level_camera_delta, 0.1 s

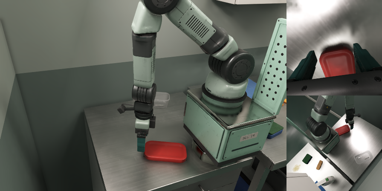R 18 609 686, 0 100 0, 12 0 99, 83. Camera 1541, 2 50 86, 100 -3 0

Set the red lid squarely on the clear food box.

R499520499501499501500
